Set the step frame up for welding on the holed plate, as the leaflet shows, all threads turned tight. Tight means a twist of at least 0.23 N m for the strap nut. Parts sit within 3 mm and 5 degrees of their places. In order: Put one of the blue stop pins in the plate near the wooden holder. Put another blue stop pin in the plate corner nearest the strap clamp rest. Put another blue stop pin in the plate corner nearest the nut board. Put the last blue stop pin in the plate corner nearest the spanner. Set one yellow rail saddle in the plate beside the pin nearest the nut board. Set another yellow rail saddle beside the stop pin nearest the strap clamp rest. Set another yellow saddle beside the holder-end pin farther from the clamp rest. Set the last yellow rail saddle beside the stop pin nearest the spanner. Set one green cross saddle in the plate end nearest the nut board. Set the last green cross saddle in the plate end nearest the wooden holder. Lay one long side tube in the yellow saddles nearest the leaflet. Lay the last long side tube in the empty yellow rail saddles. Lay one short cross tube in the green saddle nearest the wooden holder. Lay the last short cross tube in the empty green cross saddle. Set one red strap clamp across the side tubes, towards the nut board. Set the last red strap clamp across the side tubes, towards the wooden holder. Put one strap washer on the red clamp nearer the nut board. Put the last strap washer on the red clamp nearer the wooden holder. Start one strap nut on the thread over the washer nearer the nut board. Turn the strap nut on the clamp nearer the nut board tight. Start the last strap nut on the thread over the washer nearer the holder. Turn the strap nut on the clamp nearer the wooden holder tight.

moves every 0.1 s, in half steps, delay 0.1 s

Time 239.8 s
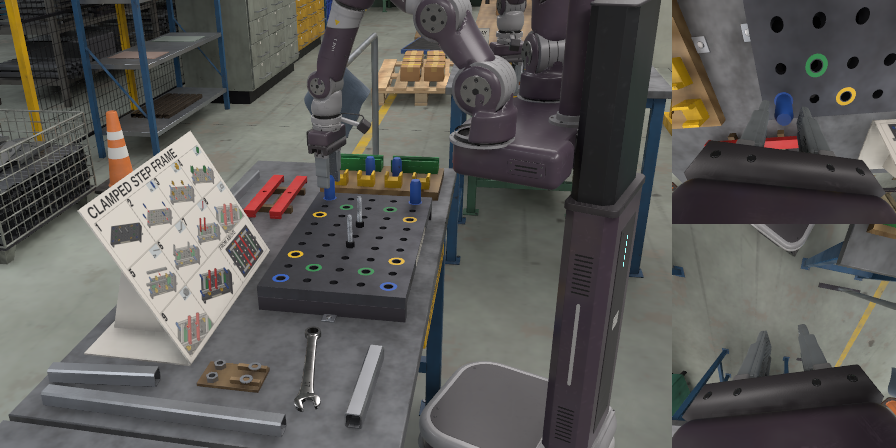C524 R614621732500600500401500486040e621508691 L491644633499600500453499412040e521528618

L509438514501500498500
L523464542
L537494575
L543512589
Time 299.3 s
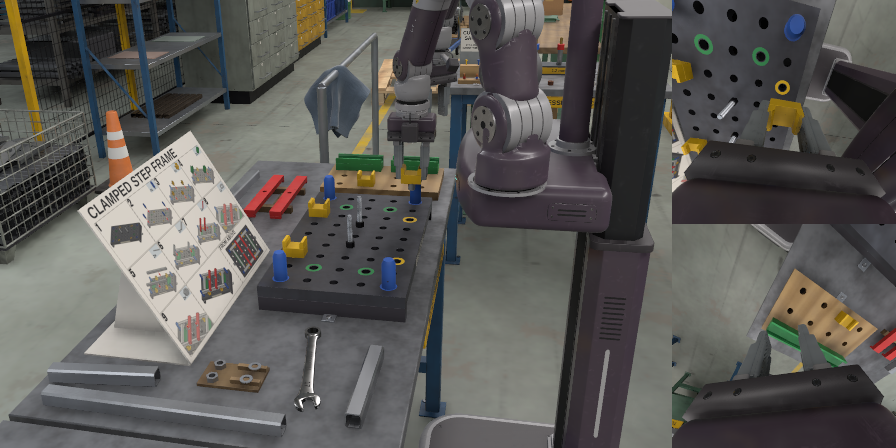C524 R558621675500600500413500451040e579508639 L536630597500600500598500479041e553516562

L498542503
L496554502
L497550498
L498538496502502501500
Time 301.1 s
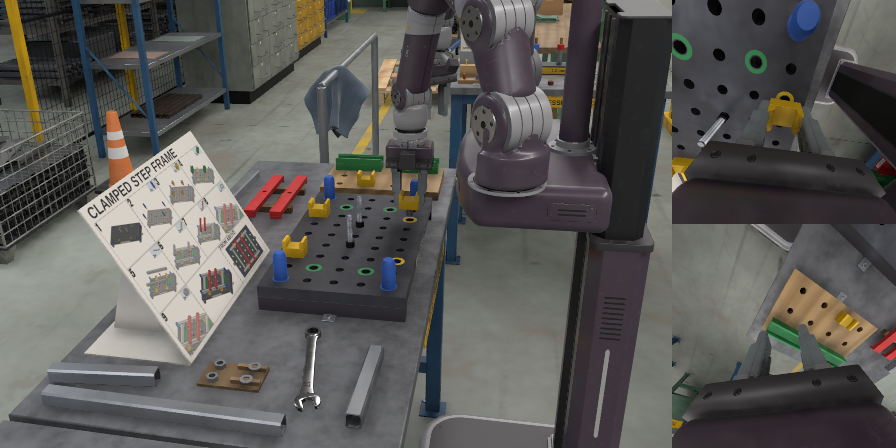C524 R558621675500600500413500451040e579508639 L535645598500600500597501478041e548525571

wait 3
L501504498
L500512500503500500500
L500516500
L501516498
L501516498
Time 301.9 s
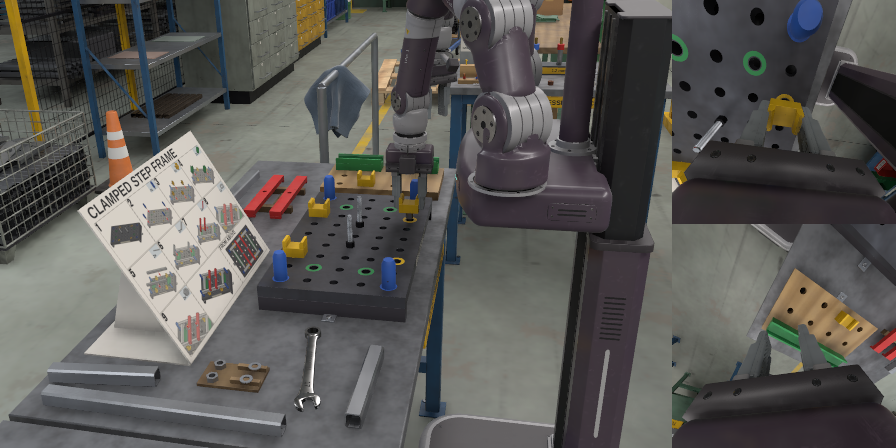C524 R558621675500600500413500451040e579508639 L535647599500600501597500478041e547527573

L501518498
L500516497
L500512497
hold
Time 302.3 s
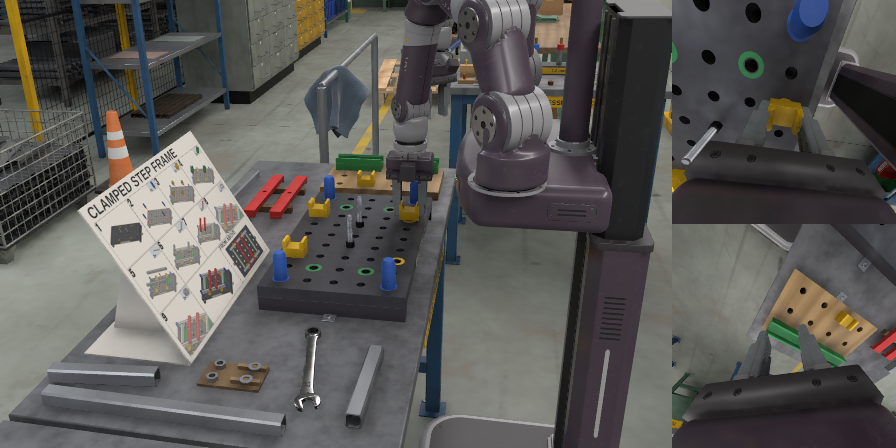C524 R558621675500600500413500451040e579508639 L535651599500600501597500478041e546530575

hold
hold
R495502496500502500500 L501500498500500500514
R488506496500506500503 L501498498
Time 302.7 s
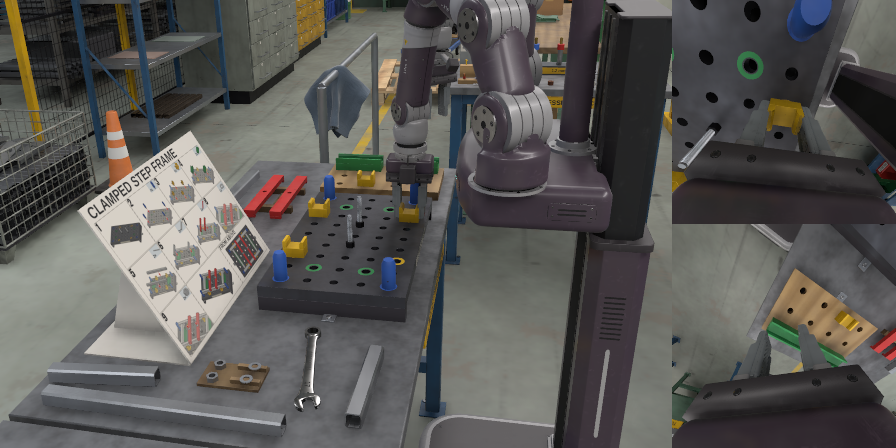C524 R558621675500600500413499451040e579508639 L535652599500600501597500478041e546530575

R476514495500512500500 L500490497
R465522494500518500500 L498478499
R452528494502524501500 L500462500
R440534493502528501504 L501448496
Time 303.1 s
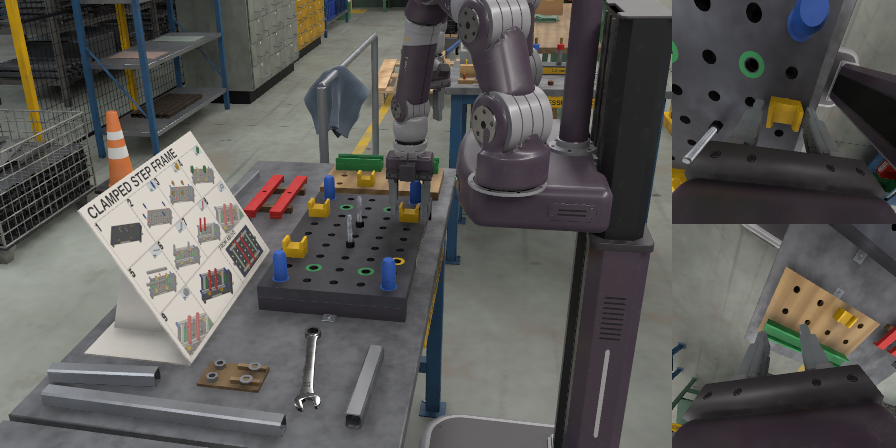C524 R553624674500600499409500459043e575509642 L535650599500600501597501478055e547529574

R433540490499532502500 L496442475498504499500
R430544490499536502503 L493446450497510500500
R427544491502536501500 L490460423497514500500
R428544489500536503503 L487476400498518499500
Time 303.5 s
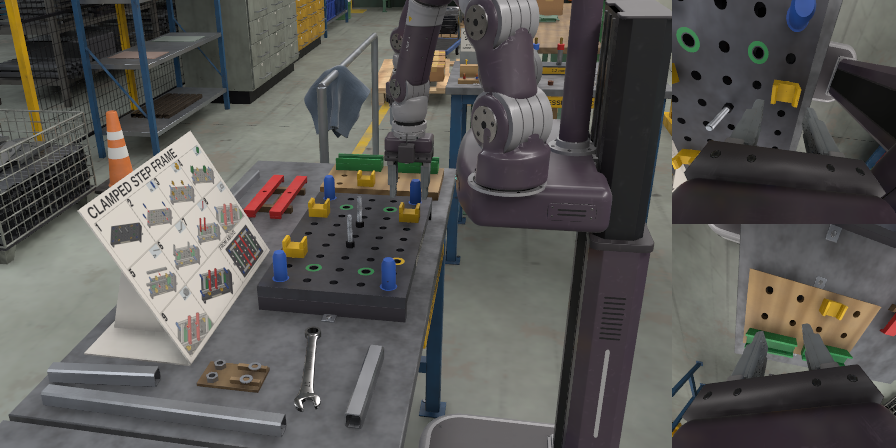C524 R539633673501600499402501482050e563516648 L534638594500600501597501474055e549520565

R430542490500534503500 L484482394498520499500
R434540491500532503500 L485484392500520500500
R444534491500528503500 L485484392499520502500
R456526492500524503500 L485484392497520500500
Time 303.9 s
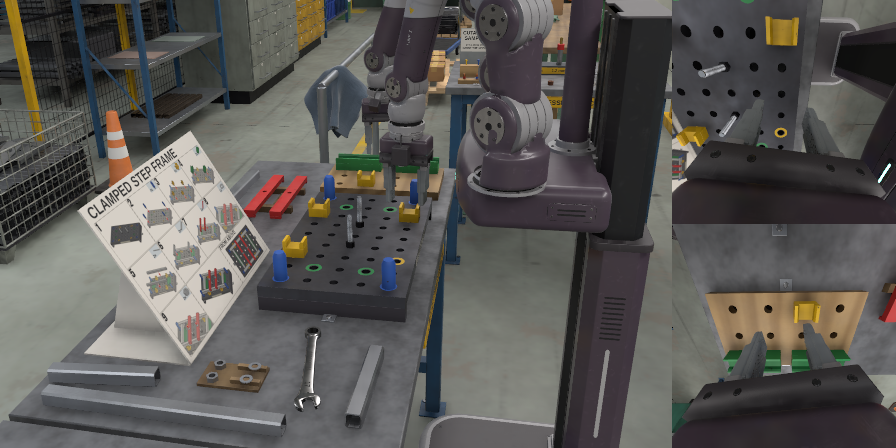C524 R524643672501600499400501507053e550524651 L531634572500600501592500461055e550513550

R469516495500516503500 L485484392497520500500
R480510497502510501503 L485482392497520500500
R488506499502506501500 L485482392497520500500
R496502499 L485484392497520500500
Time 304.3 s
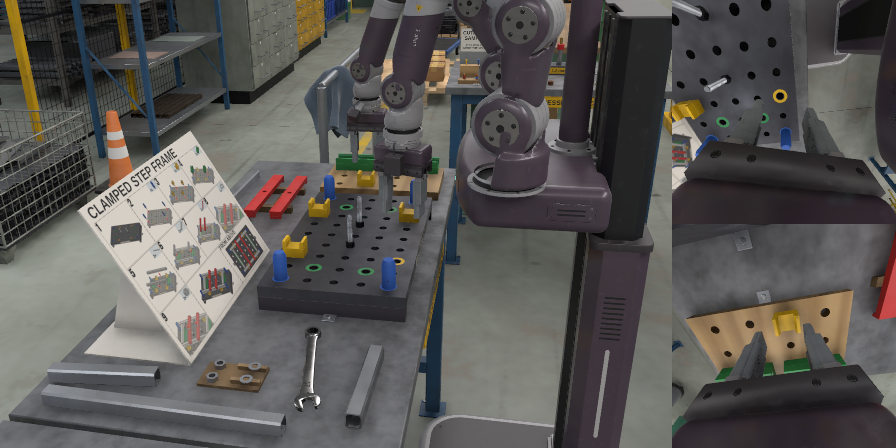C524 R517648671500600500402500521055e544529651 L527630549500600501585501447055e552510536

L485484392497522500500
R501498498 L485484389497522500500
L484484391497520500500
L484484391497520500500
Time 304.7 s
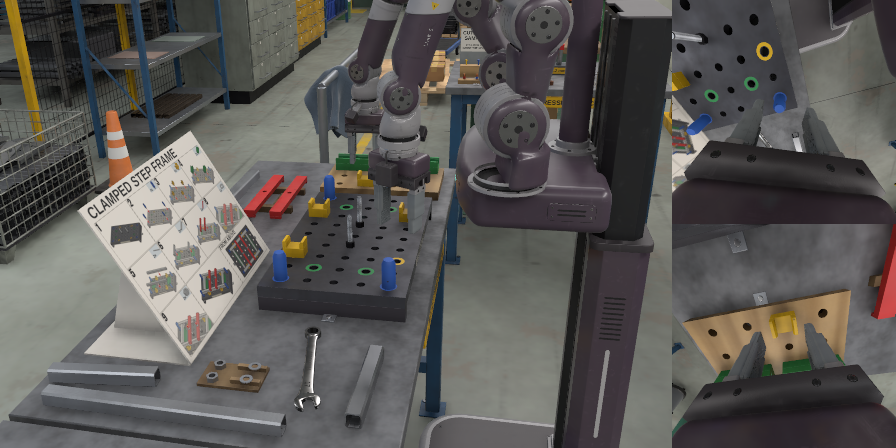C524 R516648671500600500402500522056e543530652 L523627526500600502576501435055e555508526

L484484394497520500500
L485486399497518500500
L488488409496516499500
L490490426496514499500
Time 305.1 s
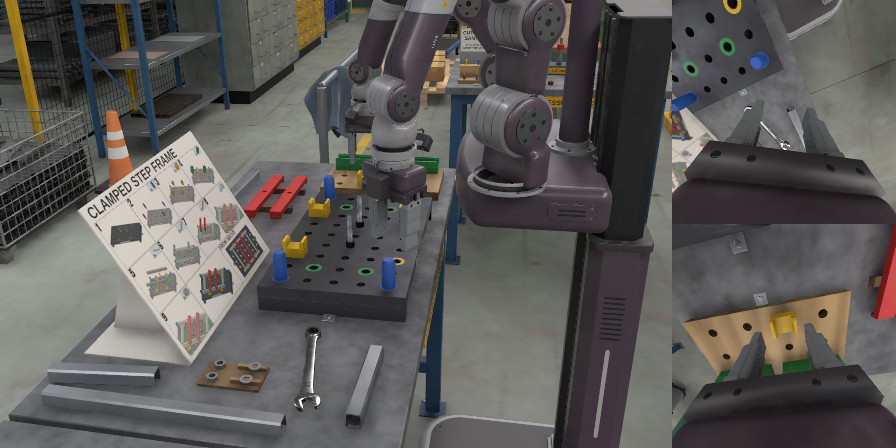C524 R516648671500600500402500522056e544530652 L519623503500600502566502424055e553508519

L494492448497510500500
L496494465497506500500
L498496479497504500500
L498498489
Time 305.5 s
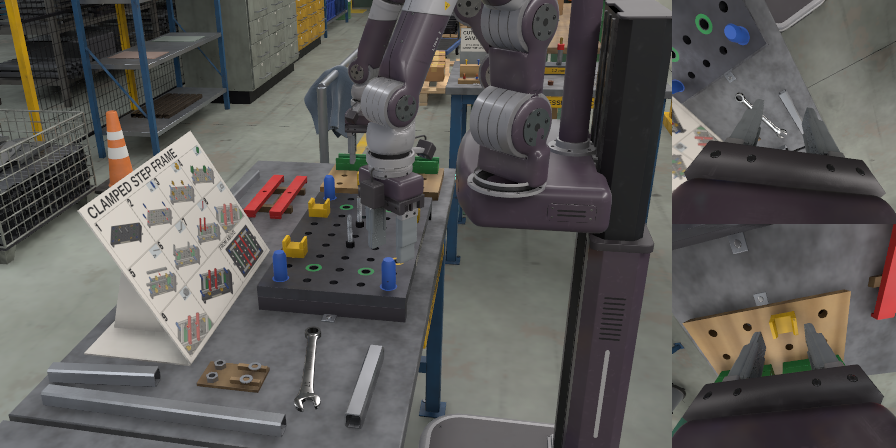C524 R516648671500600500402500522056e544530652 L518622492500600501560501420055e551509514

hold
hold
hold
L503498500
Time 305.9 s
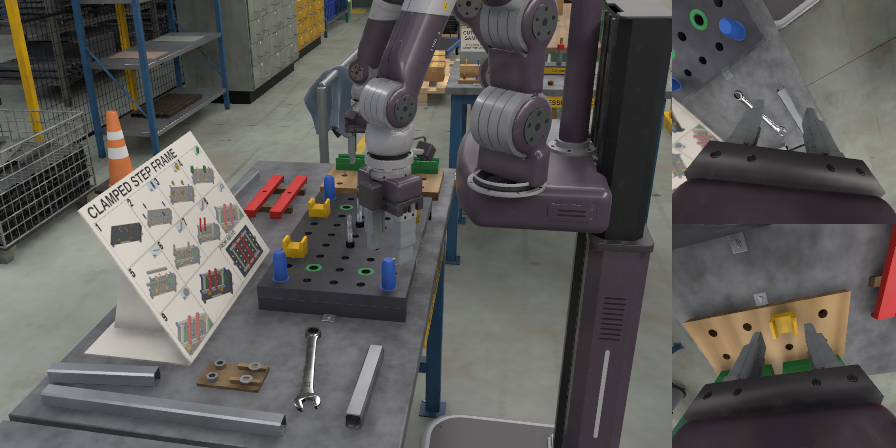C524 R516648671500600500402500522056e544530651 L517622490500600500559500419055e551509514

hold
R502498504 L504498501
hold
hold
hold
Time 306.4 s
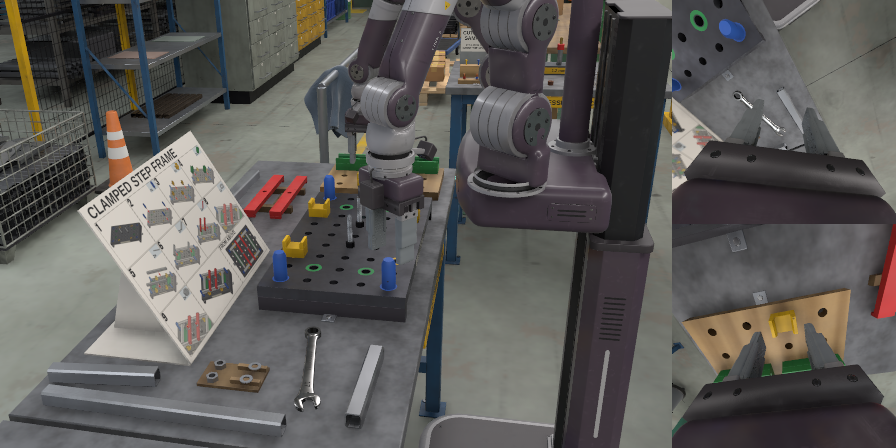C524 R516648671500600500402500522056e544530652 L518622490500600500559500419055e551509514

R501506498
R501514498
R503524500
R502534501
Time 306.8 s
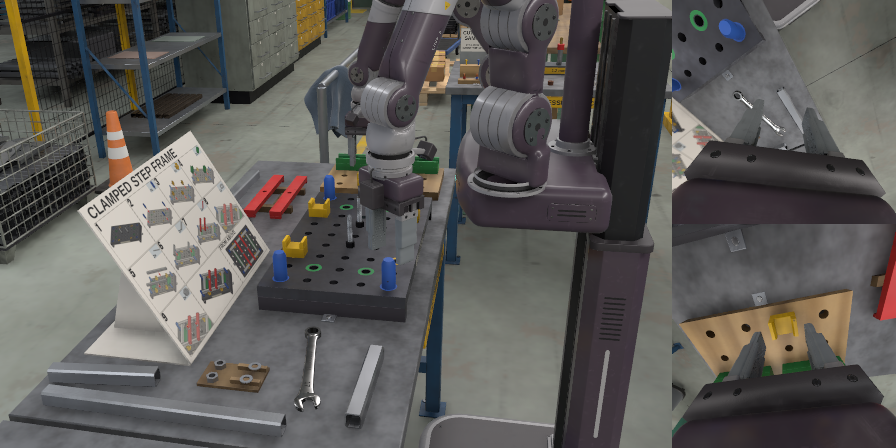C524 R516650671500600500402500522056e543531652 L518622490500600500559500419055e551509514

R502538501
R501538498
R501528498
R503516500
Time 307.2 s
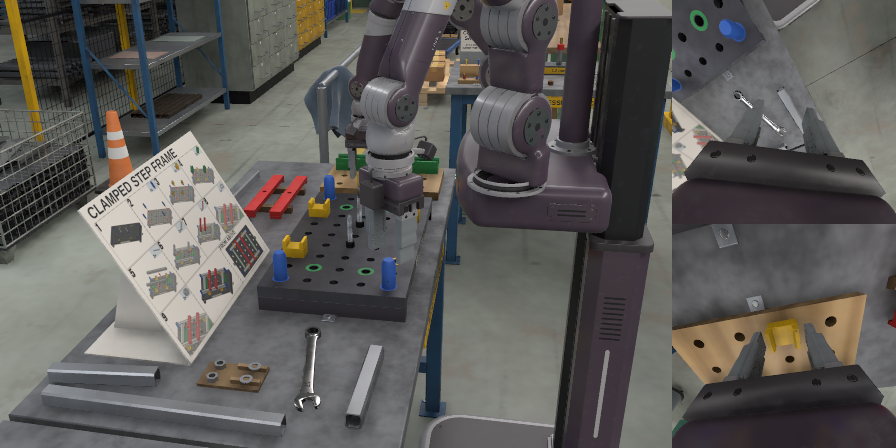C524 R516659671500600500402500522056e539537655 L517622490500600500559500419055e551509514

R503506500
hold
hold
R500498500500500500482
hold
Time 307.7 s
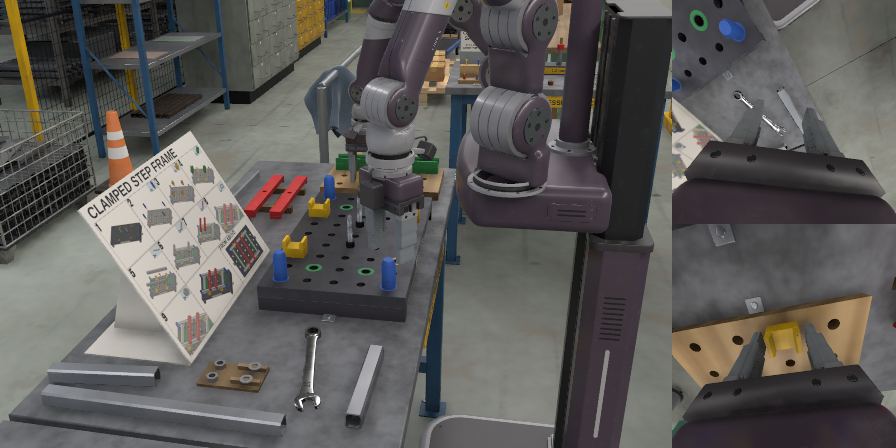C524 R516660671500600500402500522056e538539655 L518622490500600500559500419055e551509514

hold
hold
R503496500500500500490
R503490500500500500490
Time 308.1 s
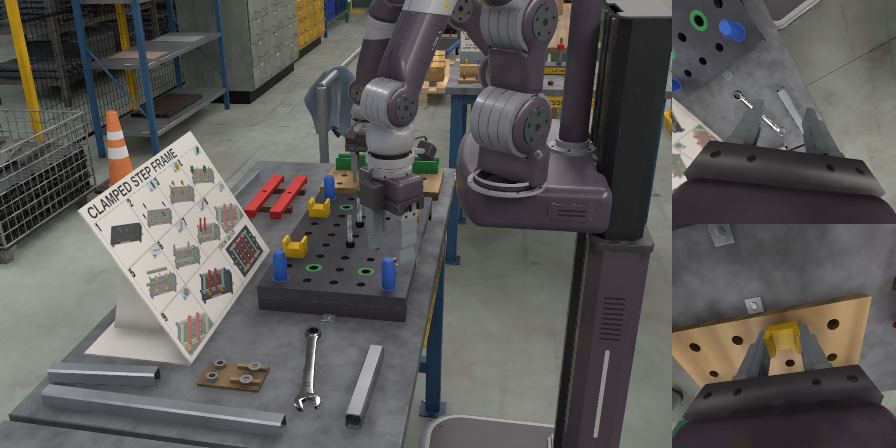C524 R516660671500600500402500522041e538539655 L518622490500600500559500419055e551509514

R503478500500500500490
R503464500
R503456500
R503454500
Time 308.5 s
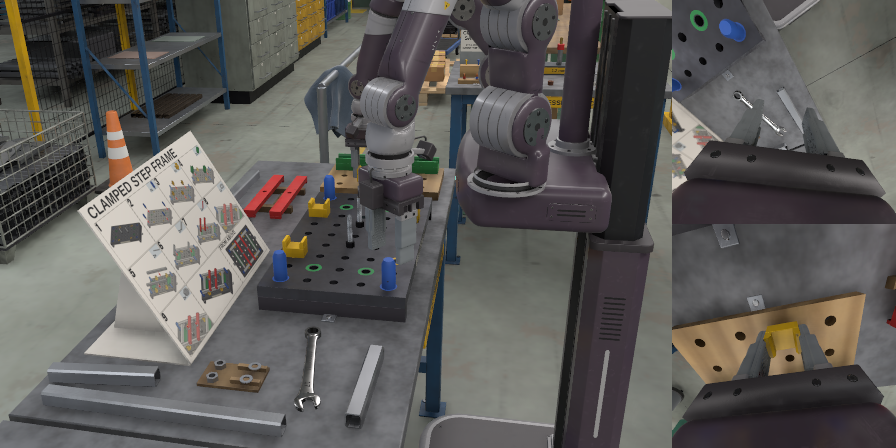C524 R516656671500600500402500522041e540536654 L517622490500600500559500419055e551509514

R501462498
R501474498
R502486501
R502494501
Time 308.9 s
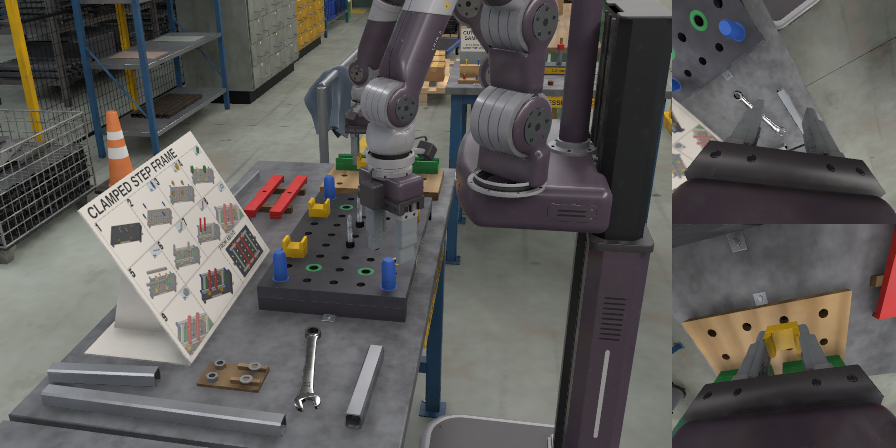C524 R516648671500600500402500522041e543530652 L518622490500600500559500419055e551509514

hold
hold
R504496491
R507494478
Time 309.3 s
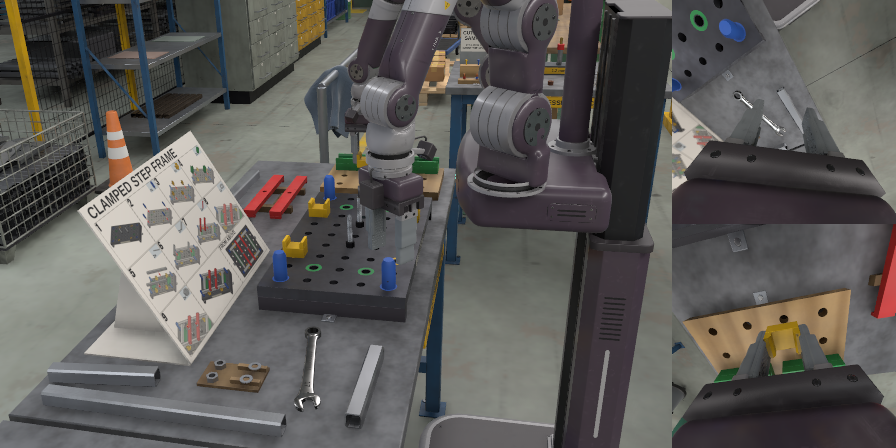C524 R516648671500600500402500522041e544530652 L517622490500600500559500419055e551509514

R514490458
R519484437
R524480418
R529478404
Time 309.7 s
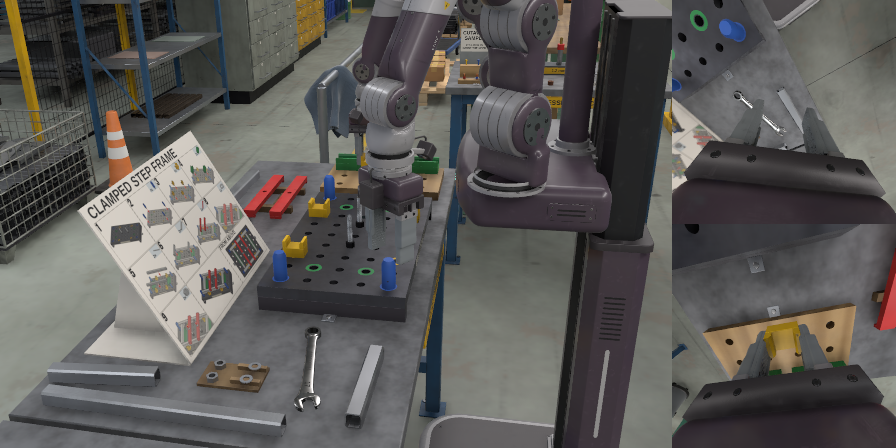C524 R519645660500600501402500522041e545526646 L517622490500600500559500419055e551509514

R532478397
R531478394
R530478393496500499500
R527478393
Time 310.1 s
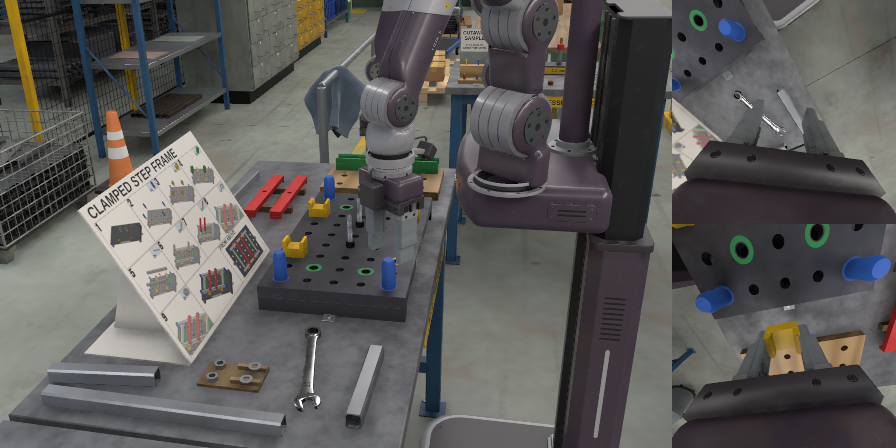C524 R525641638500600501402500522041e549519632 L518622490500600500559500419055e551509514

R524480391
R521482388
R515486389
R509488387
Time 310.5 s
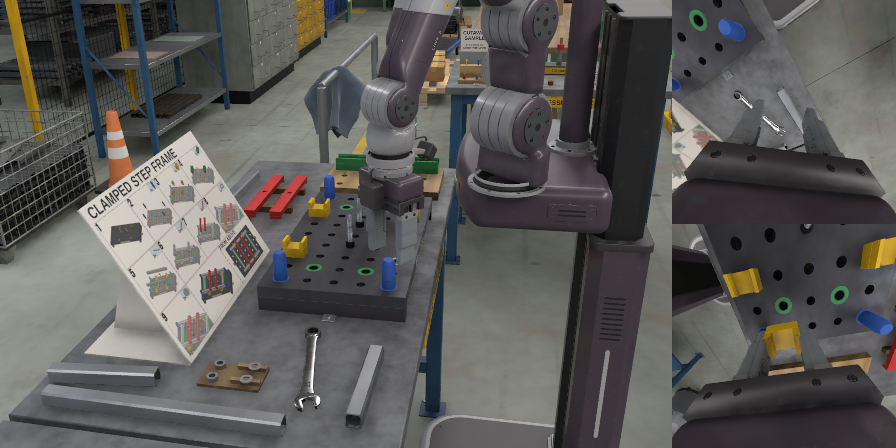C524 R530637615500600501402500522041e554515618 L518622490500600500559500419055e551509514

R505490386
R502490387
R496492388
R493496388
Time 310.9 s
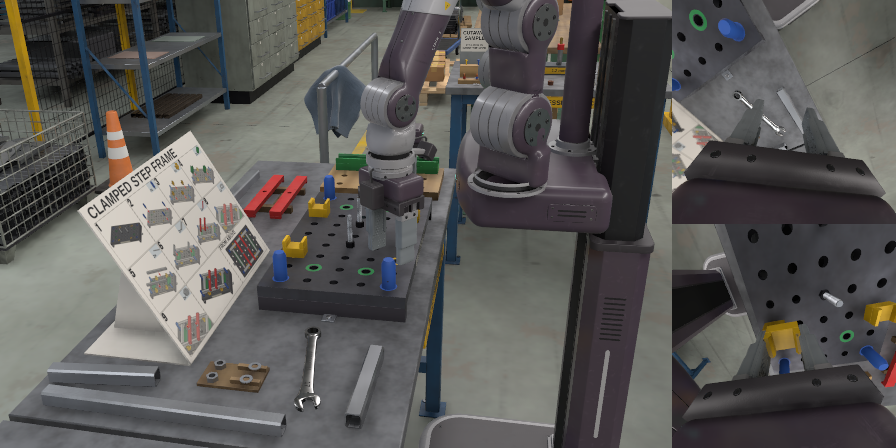C524 R530635591500600501402500522041e557515605 L518622490500600500559500419055e551509514

R491498388
R488498389
R487498390
R489502394
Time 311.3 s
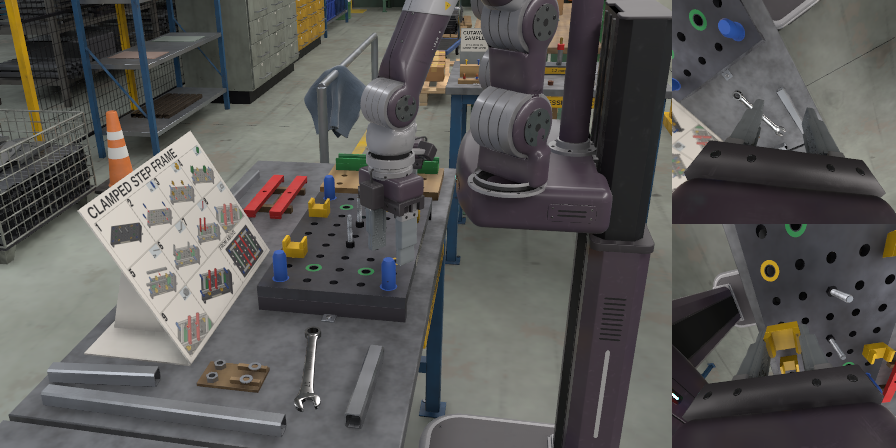C524 R527635567501600501402500522041e556519592 L518622490500600500559500419055e551509514

R490520413
R494538438
R496540465
R500532487
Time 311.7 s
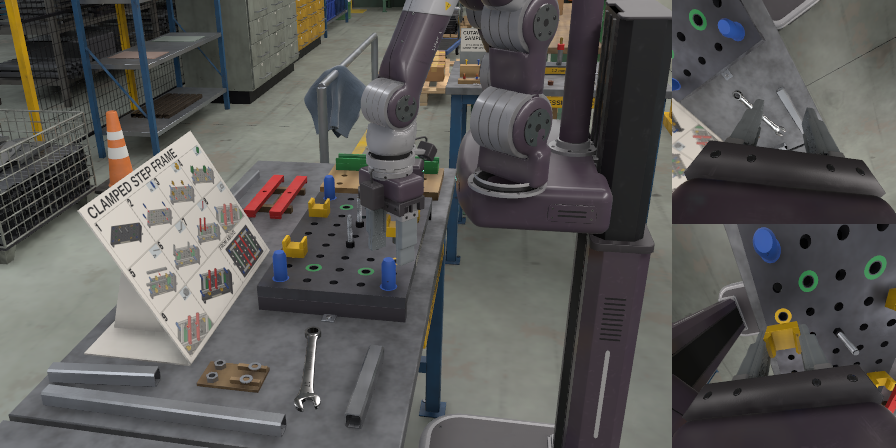C524 R525641550501600500402501522041e553526581 L518622490500600500559500419055e551509514

R501520498
R500510500
hold
R500500503
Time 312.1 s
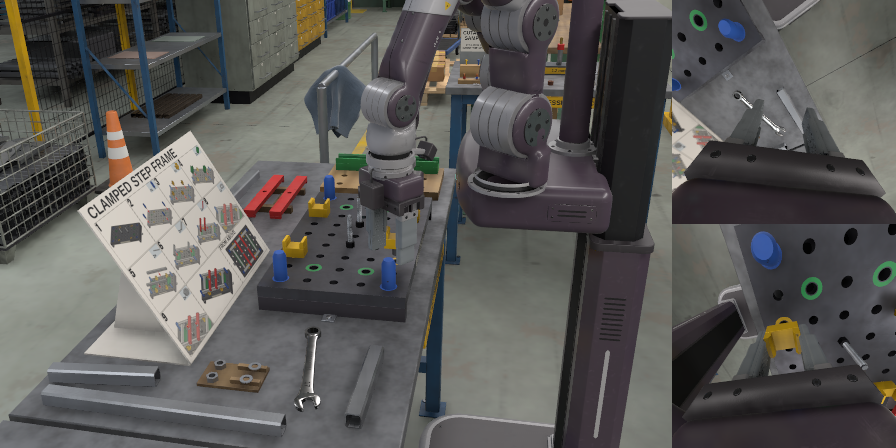C524 R525645549501600500402501522041e551530578 L518622490500600500559500419055e551509514

hold
hold
hold
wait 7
R502506504
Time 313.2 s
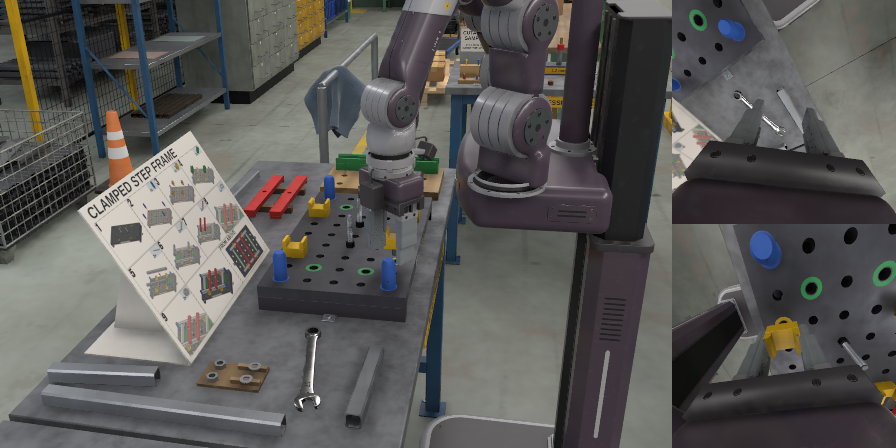C524 R525645549501600500402501522041e551530578 L518622490500600500559500419055e551509514

R502514507
R502518504
R502518501
R502518501
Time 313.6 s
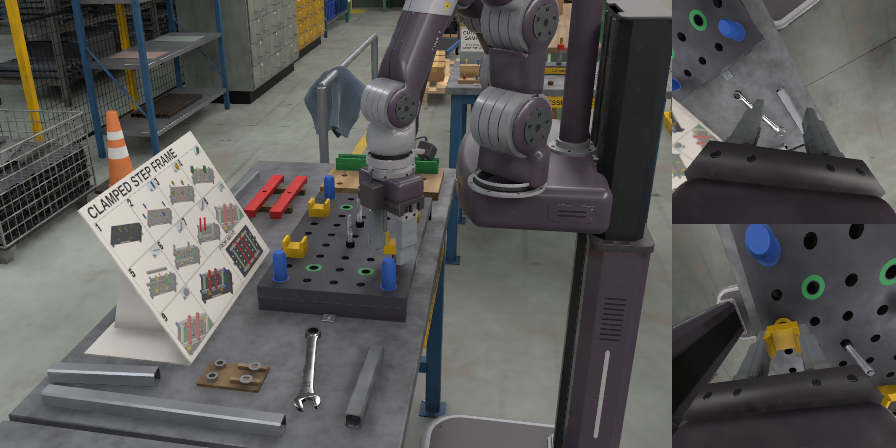C524 R525649550501600500402501522041e550532577 L518622490500600500559500419055e551509514

R502518501
R500524500
R500518500
R500506500
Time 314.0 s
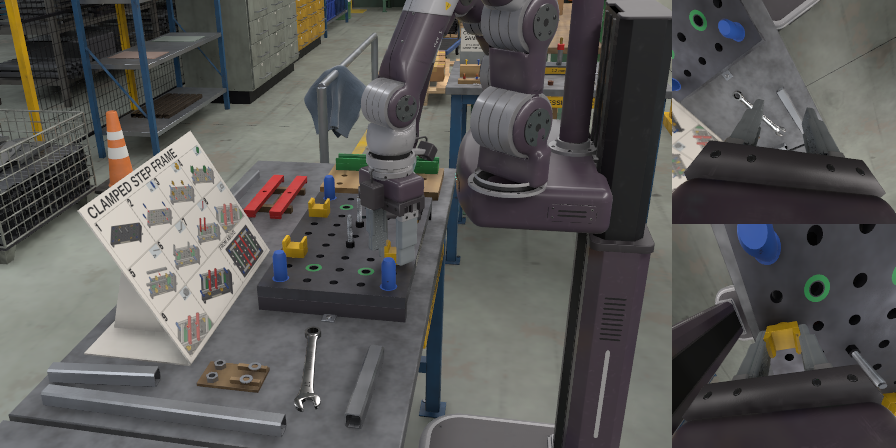C524 R525653550501600500402501522041e549535575 L518622490500600500559500419055e551509514

hold
hold
hold
R500500500497500500514
hold
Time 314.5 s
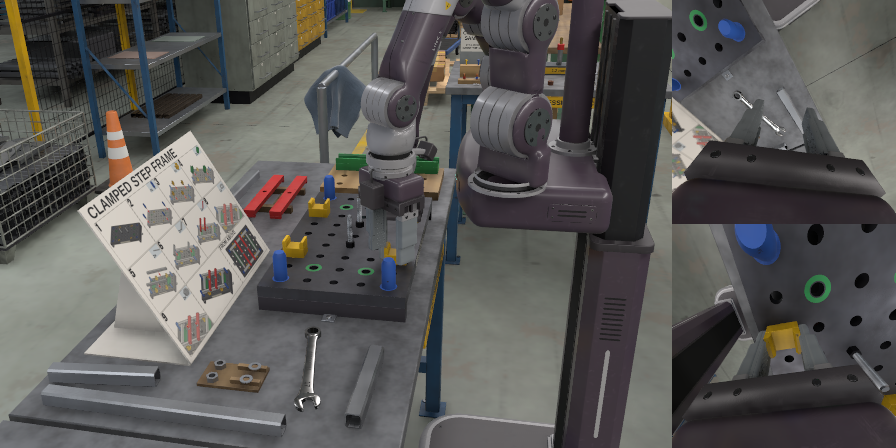C524 R525653550501600500402501522041e548535575 L518622490500600500559500419055e551509514

hold
hold
R503496502
R502488501
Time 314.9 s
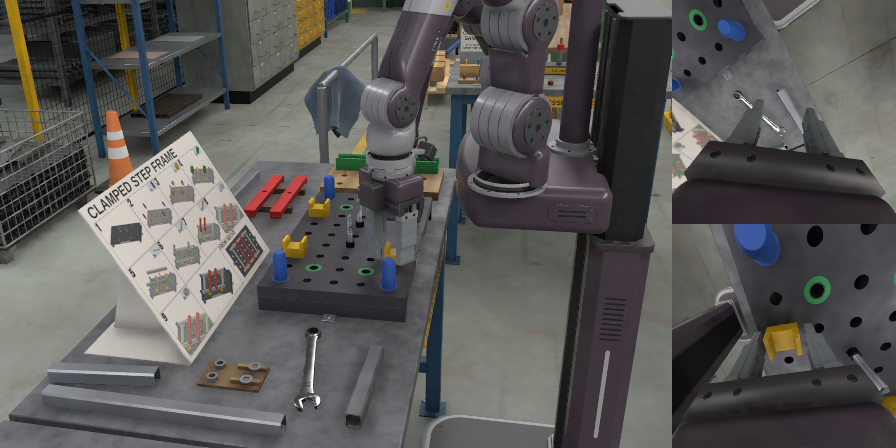C524 R525654550500600499402501522055e548535575 L518622490500600500559500419055e551509514

R502476501
R500458503
R502440504
R502420507503500500500
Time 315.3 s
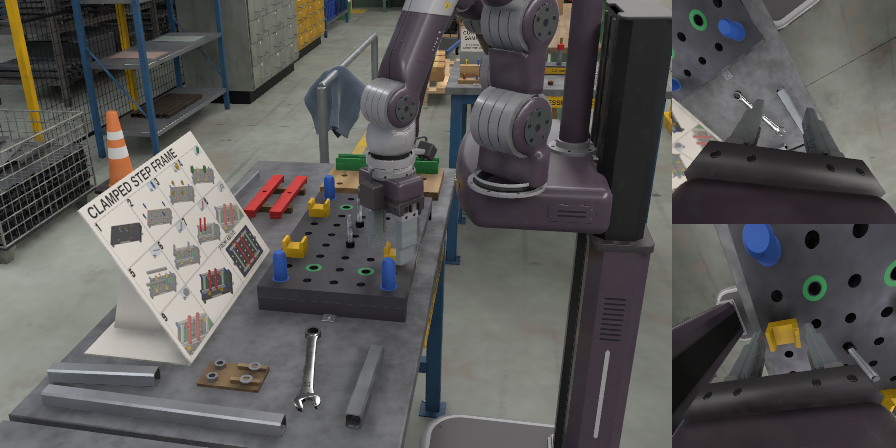C524 R525648550500600499402500522055e550532577 L518622490500600500559500419055e551509514

R501410516503496500500
R497434550502486501500
R493466587500476500500 L502498501
R490490607501470498500
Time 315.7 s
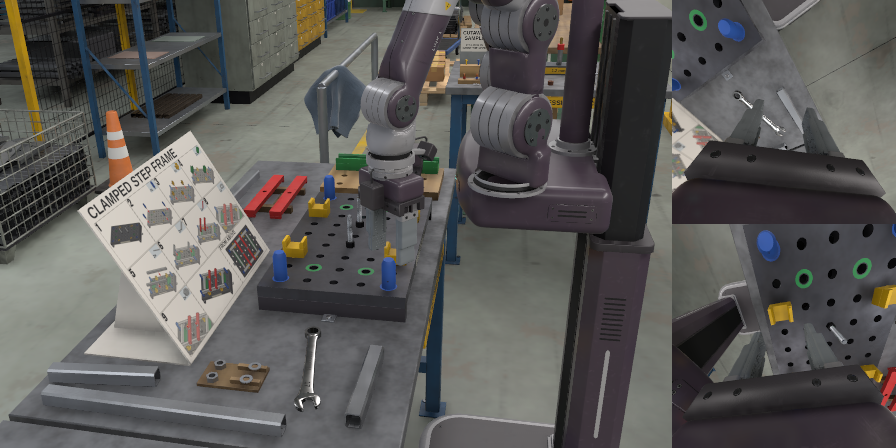C524 R525632555500600500401500517055e556521586 L518622490500600500559500419055e551509514

R489504612503468500500
R493510614503466500500
R493512614502466501500
R491512616502468501500
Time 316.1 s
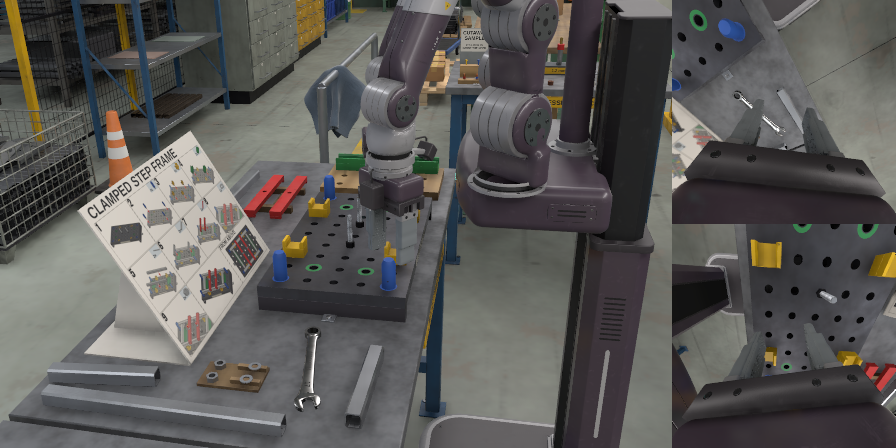C524 R523632578500600499400500493055e556516599 L518622490500600500559500419055e551509514

R490510617503468500500
R491510616503466500500
R493512617503466500500
R493510617502466501500
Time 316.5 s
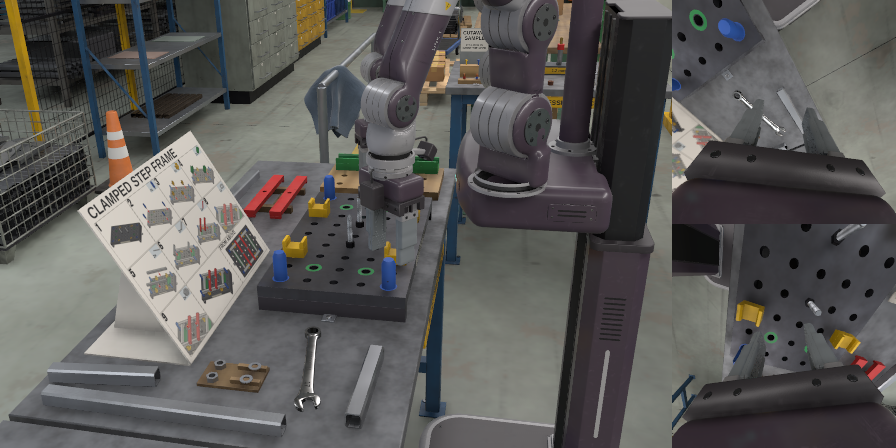C524 R521634602500600499405500469055e553516611 L518622490500600500559500419055e551509514

R493510617503468502500
R493512617504468501500
R494512615503466500500
R493510617503466500500
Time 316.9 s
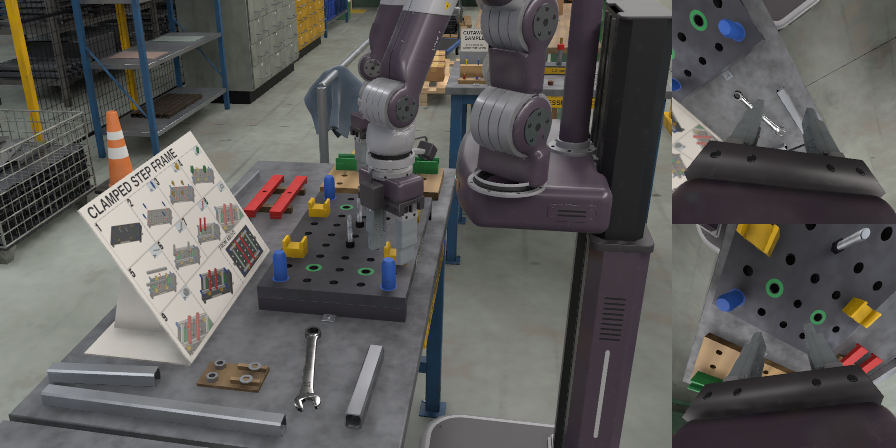C524 R519636627500600499415499447055e551517624 L518622490500600500559500419055e551509514

R493510617503468500500
R494510615504468501500
R494510615504466501500
R494510615503466500500
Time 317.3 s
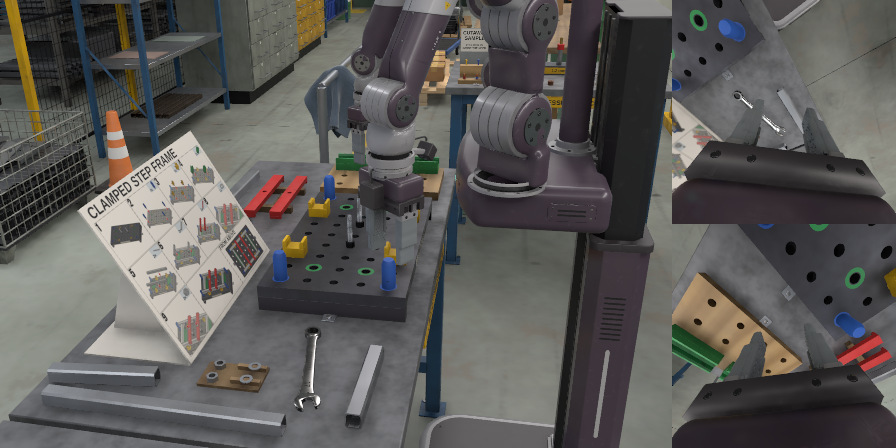C524 R517639651500600499431499427055e548521638 L518622490500600500559500419055e551509514

R493510614503468500500
R493510614503468500500
R493510614503468500500
R495510611503468500500
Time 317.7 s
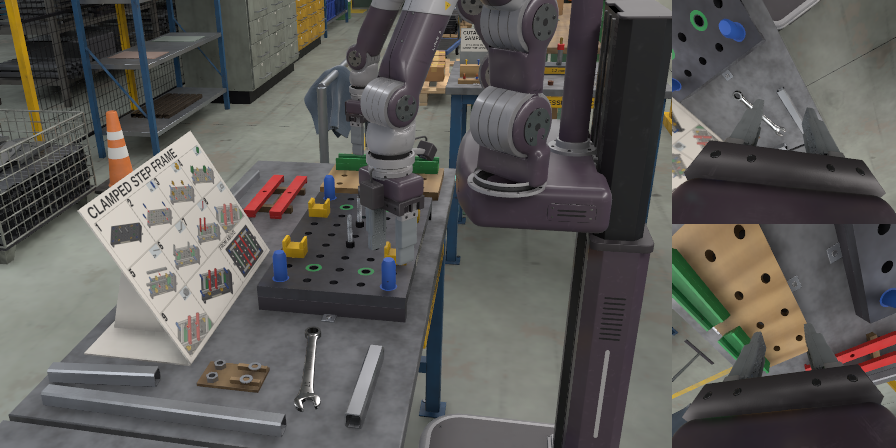C524 R515641672500600499449499414055e547527652 L518622490500600500559500419055e551509514

R495510604504470501500
R497510588503474502500
R497514568502480501500
R498520543503488500500
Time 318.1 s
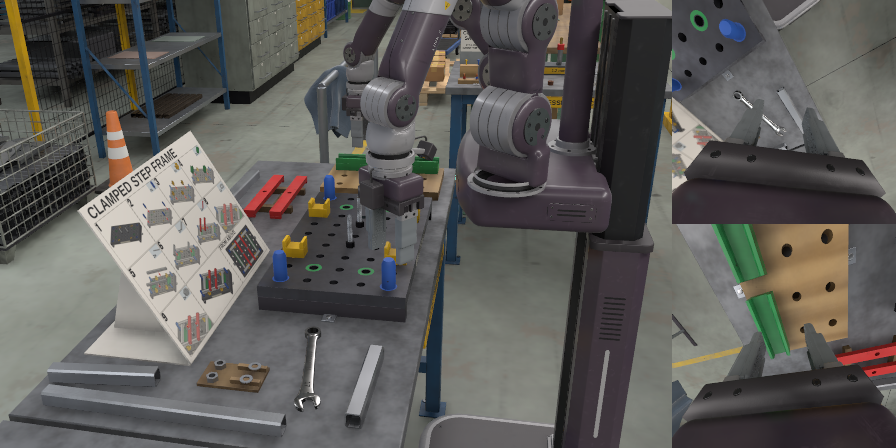C524 R513643697500600499472499404055e546535664 L518621490500600500559500419055e551509514

R500526520503494500500
R501520506
R502510501
hold
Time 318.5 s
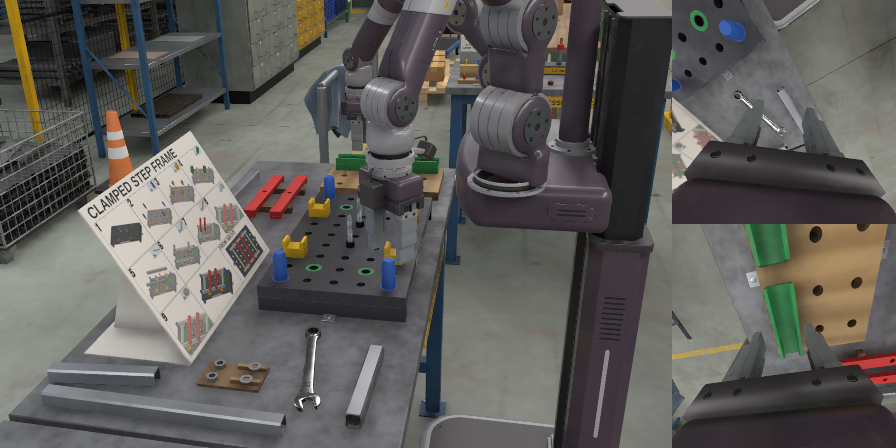C524 R513648703500600500478500403055e545540668 L517621490500600500559500419055e551509514

hold
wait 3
R502498497
hold
hold
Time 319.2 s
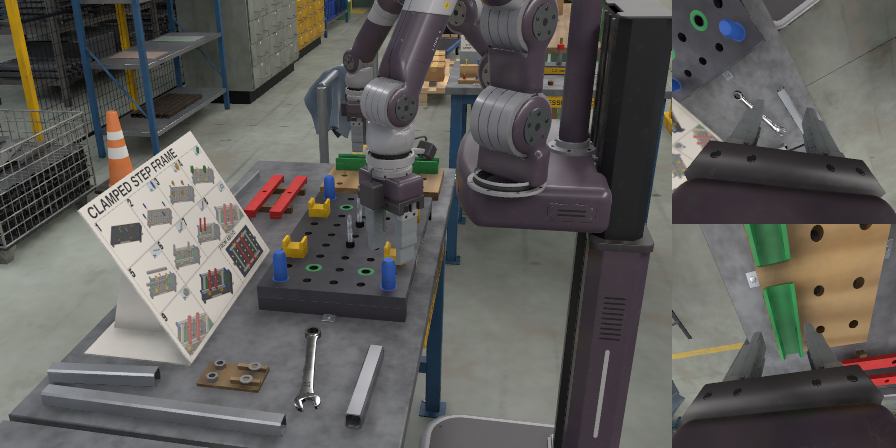C524 R513649703500600500478500403055e545541668 L518621490500600500559500419055e551509514

hold
R500504497
R501512496
R499524494
R498532496500498500500
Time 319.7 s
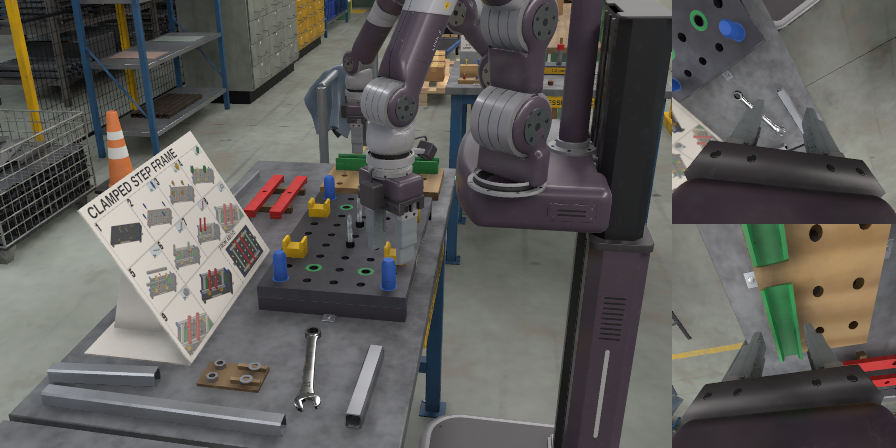C524 R513650702500600500478500403055e545541668 L518622490500600500559500419055e551509514

R500536497
R501534498500500500500
R501526498
R501516498
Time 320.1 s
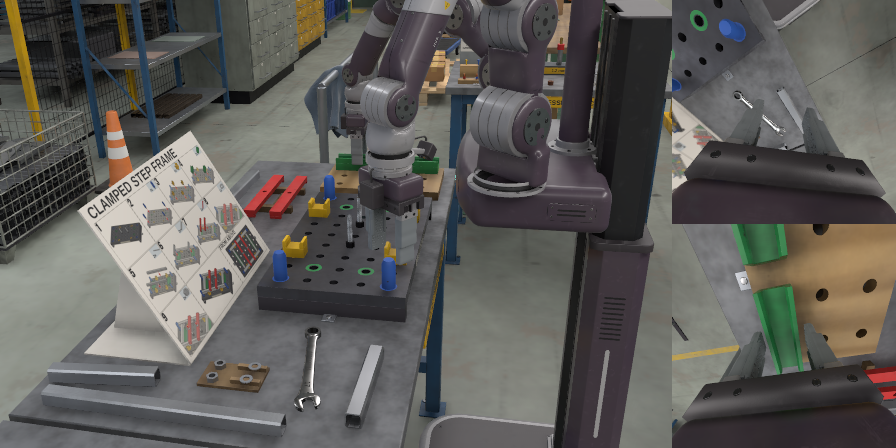C524 R512658702501600500478500402055e542547670 L518621490500600500559500419055e551509514

hold
hold
R503498500500500500483
R503498500
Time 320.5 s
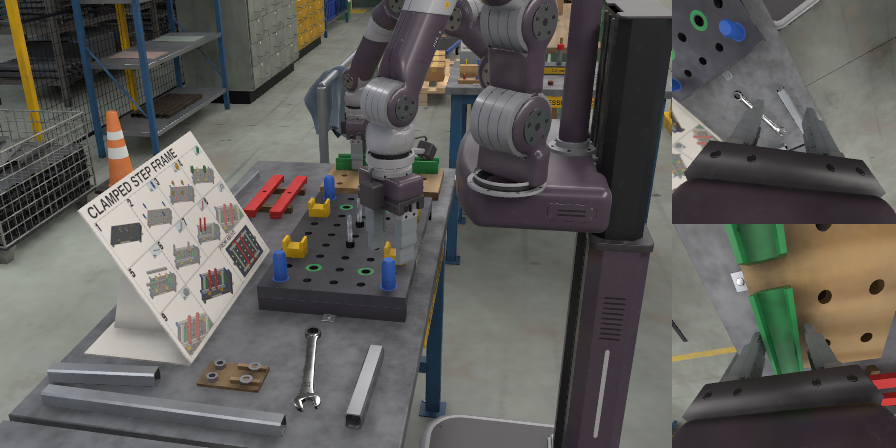C524 R512660702501600500478500402055e542549670 L518621490500600500559500419055e551509514

hold
hold
R501496498502500501490
R501492498502500501490
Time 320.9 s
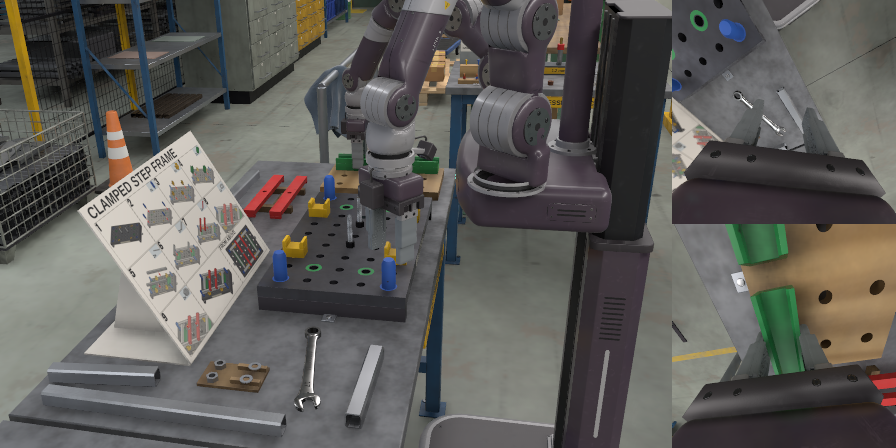C524 R512660702501600499478500402042e542549671 L518621490500600500559500419055e551509514

R501484498500500500490
R501468498
R501456498
R501448498
